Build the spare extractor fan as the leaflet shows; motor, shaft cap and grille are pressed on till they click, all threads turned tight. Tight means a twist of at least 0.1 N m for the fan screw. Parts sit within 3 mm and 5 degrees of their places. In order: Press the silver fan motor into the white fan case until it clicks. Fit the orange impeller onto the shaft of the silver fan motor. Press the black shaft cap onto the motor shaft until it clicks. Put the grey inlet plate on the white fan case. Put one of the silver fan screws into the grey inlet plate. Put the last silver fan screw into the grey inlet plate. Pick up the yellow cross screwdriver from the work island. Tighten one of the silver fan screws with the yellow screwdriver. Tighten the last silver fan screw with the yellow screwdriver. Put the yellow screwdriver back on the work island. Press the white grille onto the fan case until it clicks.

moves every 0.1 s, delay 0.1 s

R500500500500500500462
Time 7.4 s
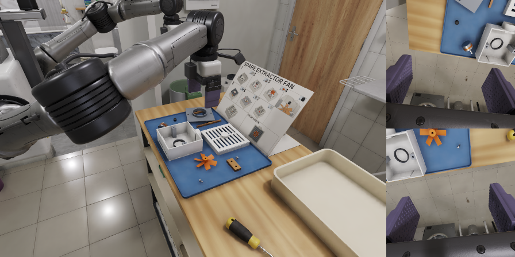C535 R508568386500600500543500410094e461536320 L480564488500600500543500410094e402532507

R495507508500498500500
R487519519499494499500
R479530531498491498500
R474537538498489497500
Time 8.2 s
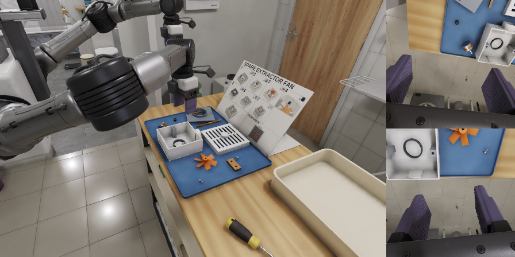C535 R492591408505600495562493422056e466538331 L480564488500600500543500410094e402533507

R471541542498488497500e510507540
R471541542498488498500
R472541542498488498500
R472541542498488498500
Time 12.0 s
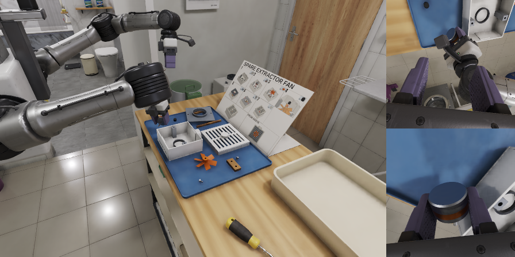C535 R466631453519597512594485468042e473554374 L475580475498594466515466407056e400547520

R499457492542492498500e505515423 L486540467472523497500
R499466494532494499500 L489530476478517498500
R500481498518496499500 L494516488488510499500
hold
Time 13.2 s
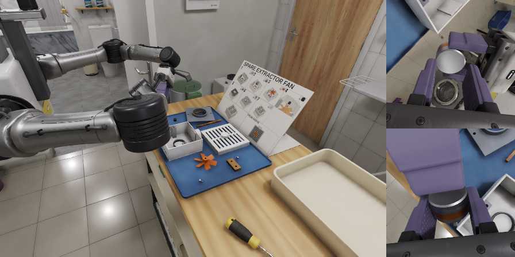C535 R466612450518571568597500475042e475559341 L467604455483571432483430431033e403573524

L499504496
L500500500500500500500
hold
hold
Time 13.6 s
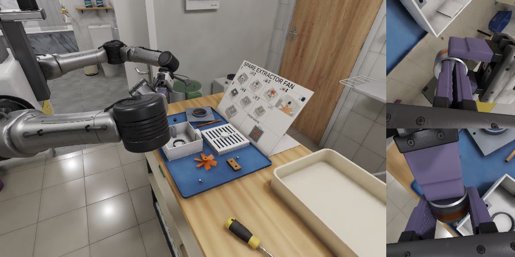C535 R466612450518571568597500475042e475559341 L466606452483571432482430431000e403574524

hold
R502500493501508513500 L500500500500500500514
R505501486501517527500
R507501480500523538500
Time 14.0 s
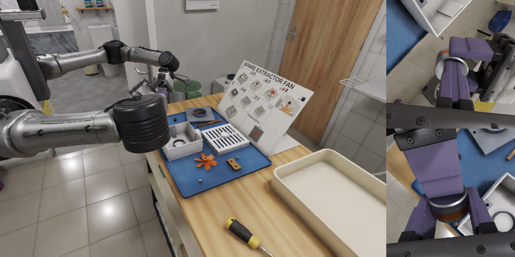C535 R466612449516572568596506471042e475560340 L466606453483571432482430431000e403574524

R507500479500526543500 L501498500
R508499478498529544500e495507477 L502493506
R508500477494530544500e496508481 L503488510501500498500
R508499477491529544500e496507483 L504487502503502489500
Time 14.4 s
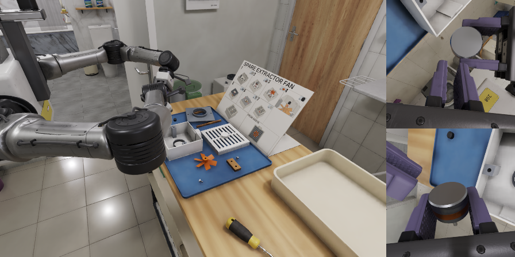C535 R469612440496576565560554440042e474564330 L467605453483571432482430431014e403574524

R507500477489529544500e496507484 L505488488506504478500
R507500476486529543500e496504487 L505495470509506467500
R507499476483529542500 L504498457511507460500
R508499477480529540500 L504501451512507457500
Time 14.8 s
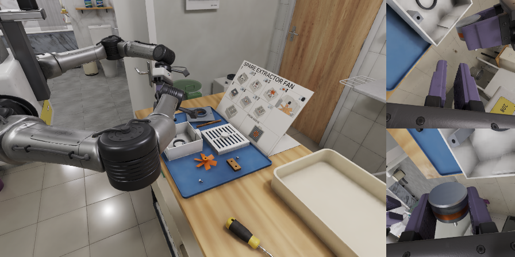C535 R472612430474577559489558419042e472566323 L469601449502579438460444427014e401569525

R507500478478528538500 L504500451511507458500
R506499481481523532500 L502499458509507464500e508478486
R505499486486517524500 L501498468507505473500e508483486
R503499493492509513500 L500499483504503485500e505490491
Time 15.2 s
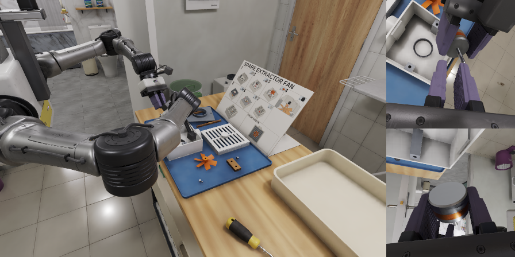C535 R475612421454573551436513424042e471566321 L470601429542575449432488428014e404560520

L500500494501501495500
hold
hold
R500500500500500500500 L507509494501499501500
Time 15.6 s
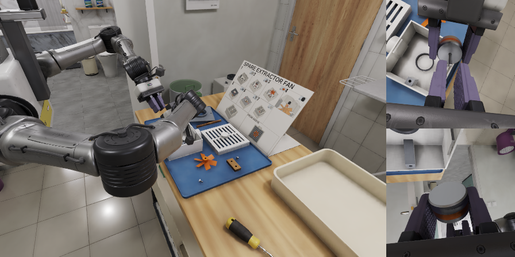C535 R476612420450571550430500429042e471566321 L470601425550570450429500429014e405558518

L513518488502499501500
L514520486
R500499499 L511516489
L506510495
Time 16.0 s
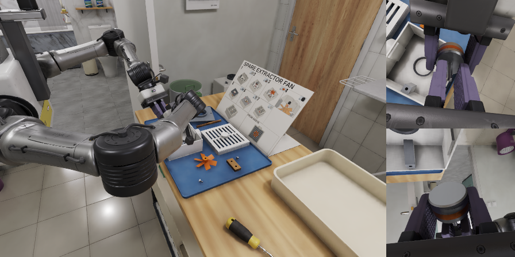C535 R476612419450571550430500429042e471566321 L474607421550572451430501429014e410561513

hold
L501500500
hold
L500500499500500500486
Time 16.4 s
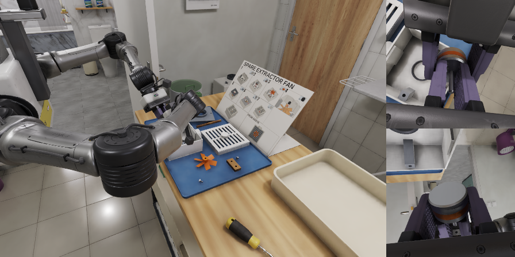C535 R476612419450571550430500429042e471566320 L476609420550572452430501429014e411563512

hold
hold
L501500500
hold
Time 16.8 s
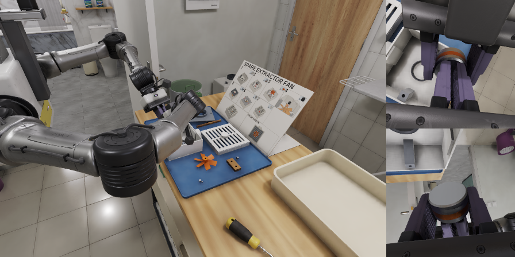C535 R476612419450571550430500429042e471566320 L476609420550572452430501429006e411563511

hold
R500500500500500500528
R500499500 L501499500
hold
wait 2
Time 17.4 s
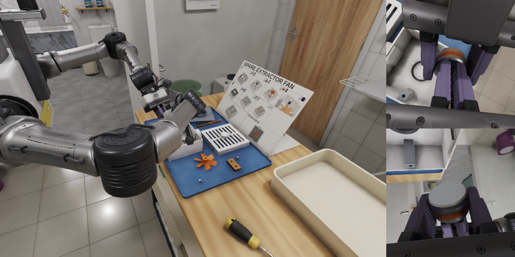C535 R476612419450571550430500429048e471566320 L476609420550572452430500429005e411563511

R501499499
R505495496
R509489492 L501501500502501501500
R511484487499499499500e496491493 L507510505511506507500
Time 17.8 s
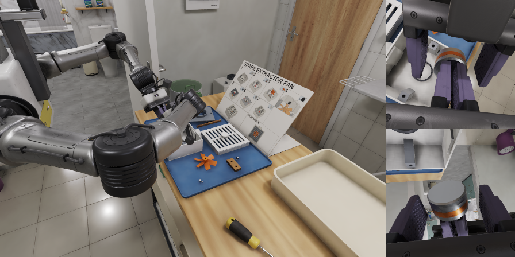C535 R477611419450571550430500429070e471566320 L476609420550572452430501429005e411563511

R511480482498496496500e495488492 L513519511521512514500
R509478472496486487500e493484490 L518525516530518520500
R504477463493476478500e491478489 L519528517534521523500
R501477457490471473500 L517529516531520522500
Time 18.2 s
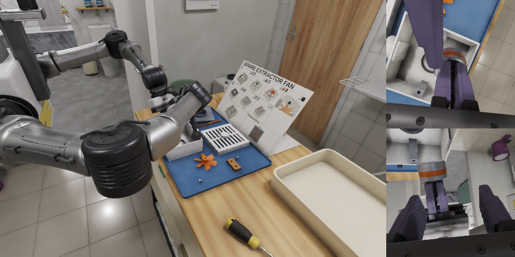C535 R481603411452576544436504423070e469562317 L481616424529590468419505441005e417560501

R500478456489469471500 L514530513525516518500
R500478457489468471500 L508529509515509510500
R500478459489469471500 L503526504506504503500
R500481466490474476500e485488482 L500521502502501500500
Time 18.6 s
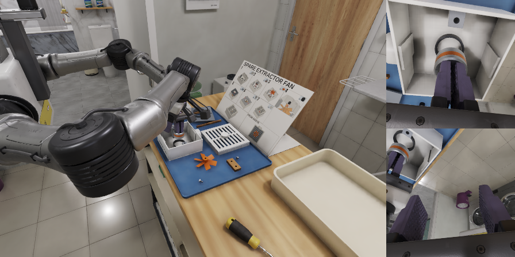C535 R481593393475596515478509403070e464553310 L487628429500600498407499462005e425566481

R501486475493480482500e488491487 L500516501
R501492486496489490500 L501508500
R500497495498496496500
hold
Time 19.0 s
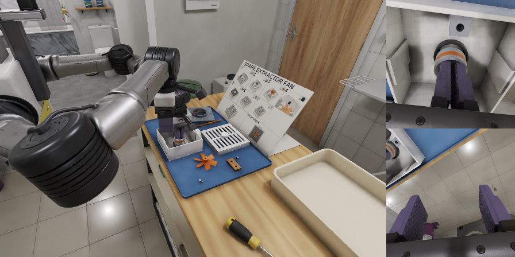C535 R481587382499600501508501400070e458550304 L487635429500600500407500463005e425570480

hold
hold
hold
L499500500
L499503500
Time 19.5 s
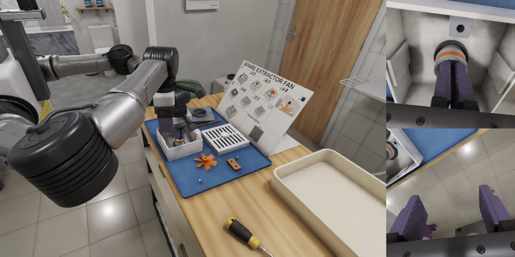C535 R481587382500600500509500400070e458549304 L487635429500600500407500463005e425570480

L500505500
L500505500
L500505500
L500505500
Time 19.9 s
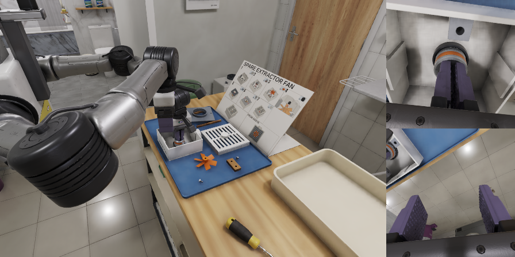C535 R481587382500600500509500400070e458549304 L487637429500600500407500463005e426571480

L500506500
L500505500
L500507500
L500509500
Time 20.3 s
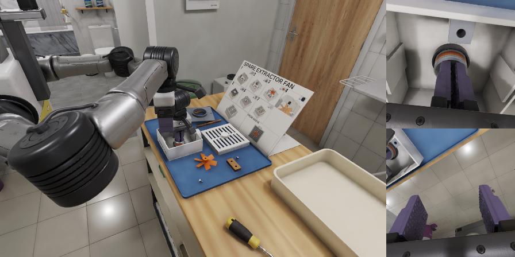C535 R481587382500600500509500400070e458549304 L487639429499600500407500463005e426572480

L500511500
L500513500
L500515500
L500500500
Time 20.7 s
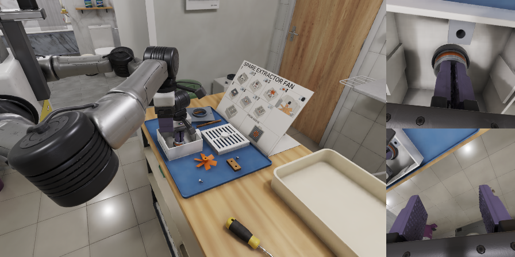C535 R481587382500600500509500400070e458549304 L487639429500600500407500463006e426573480

hold
hold
hold
hold
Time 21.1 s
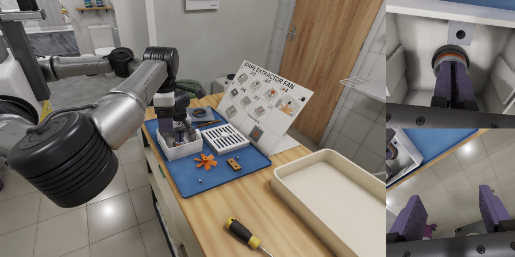C535 R481587382500600500509500400070e458550304 L486639429500600500407500463005e426573480

hold
R506510504500498500472 L501498500500500500513
R513520509500495500500
R519529513500494500500
R521532515500493500500
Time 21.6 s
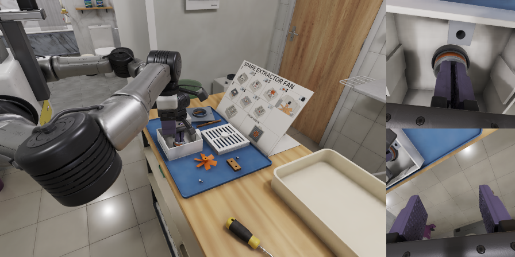C535 R484591383500600500512500401070e460551305 L487639429500600500407500463005e426573480

R522534514500493500500
R521534515500492500500e512508518 L499499500
R521534515500492499500 L499491500
R522533515500492499500 L500482502500499500500
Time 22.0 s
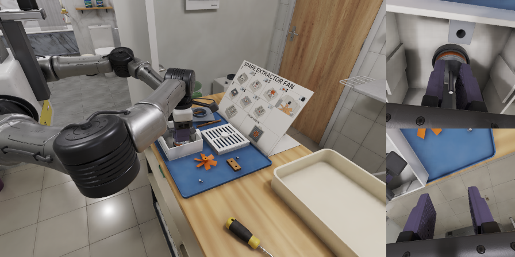C535 R493605390499600500523500403042e466555313 L487639429500600500407500463018e426573480

R522533515500493500500 L496473508500496500500
R521533515501493500500 L491469516500492500500
R521533515501492499500 L483469529500485500500e487472533
R521533515500492499500 L477472539500479500500e481470542
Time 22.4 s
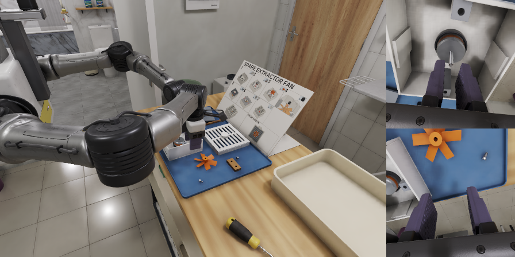C535 R501617395499600499532500405042e471561321 L485630431500600500409500460018e424566485

R517527513500494500500 L474474545500476500500e476472546
R513520509500496500500 L473475546500476501500e473477545
R507511504 L472474546500476501500e470477543
R503504501500499499500 L473473545500476500500e467477540
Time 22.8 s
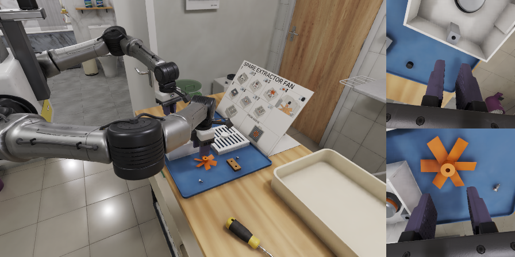C535 R509631401500600500542500409042e474566330 L475617450500600500427500431018e414555503

L473473546500475500500e465479538
L474475545500476501500e465482534
L478479538500480501500e469485527
L484485528500485501500e476489519
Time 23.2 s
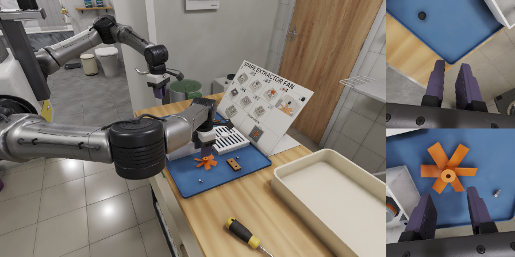C535 R510632401500600500543500410042e474567330 L463606469501600500456500410018e400546519

L491492515500492500500
R500500500 L497497505500497500500
hold
hold
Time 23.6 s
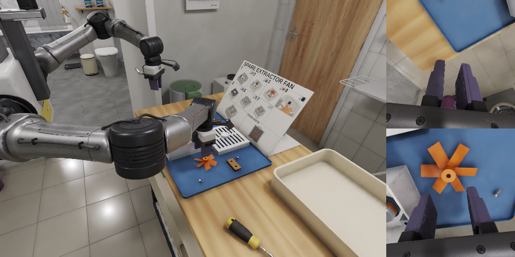C535 R510632401500600500543500409042e474567330 L459602476500600500469500405018e393543524

R507514503
R512528505
R509531504
R504523502
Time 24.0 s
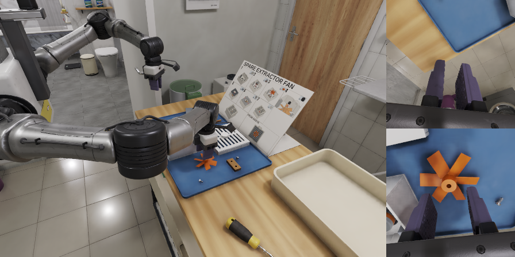C535 R513638402500600500542500409042e475570333 L459602476500600500469500405018e394543524

R501513500500500500500
hold
hold
hold
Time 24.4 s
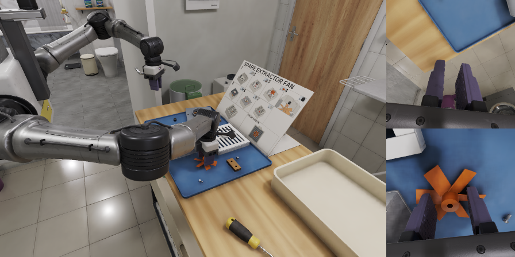C535 R513644403500600500543500409042e476573335 L459602476500600500469500405018e394543524

R500501500500500500460
R500501500500500500460
R500501500500500500460
hold
hold
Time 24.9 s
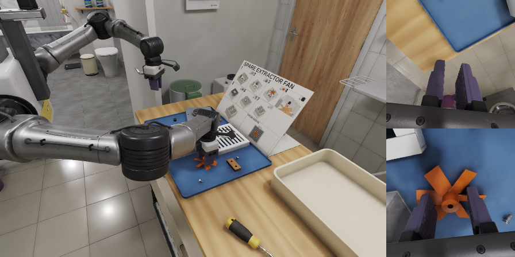C535 R513644403500600500543500409042e476573335 L459602476500600500469500405018e394543524

R500500500500500500465
hold
R500498500
R500489500
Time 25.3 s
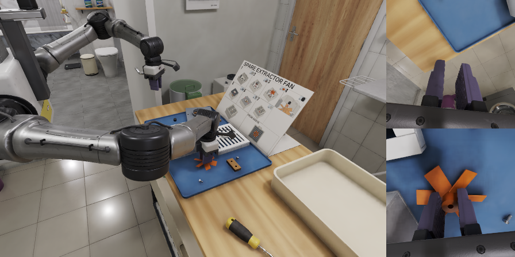C535 R513644403500600500543500409020e476573335 L459602476500600500469500405018e394543524

R500477500500499500500e499487498
R499460501500497500500e497478495
R495450505500494500500e497476497
R480460520500493500500e499479507
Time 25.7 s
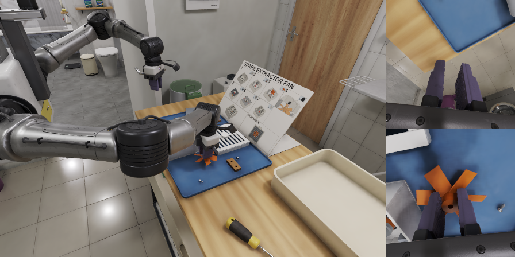C535 R513635403500600500544500410020e475568334 L459602476500600500469500405018e394543524

R464479535500492500500e502487518
R455492543500492501500e503491524
R455496544500492501500e503492528
R460500540500493500500
